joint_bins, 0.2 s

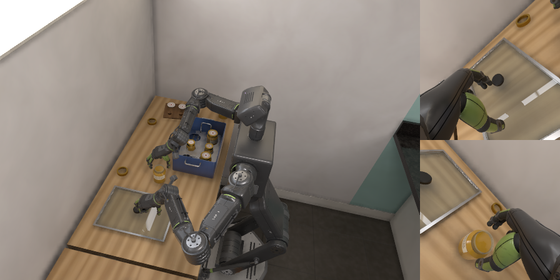R joints 87 24 -98 112 47 -75 82, 466 -4 105, 0 -1 -100, 97 23 0, 72, tips 15 3 125, 24 90 126, 7 91 125, -10 40 61, -22 40 56. L joints 74 71 -89 129 45 -62 63, 429 254 86, -1 0 -100, -100 9 1, 76, tips 15 -1 124, 23 -92 126, 6 -93 125, -10 -40 66, -22 -39 60. Torso joints 461. Base. Camera 88 1067 1348, 9 -73 -68, -98 -20 9

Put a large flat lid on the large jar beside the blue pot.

130 128 131 129 132 126 127 187 128 129 128 128 128 128 128 128 128 128 128 130 128 129 129 128 128 128 128 128 128 128 203 128 128 128 128 128 128 128 128 128 128 128 128 128 128 128 128 128 128 128
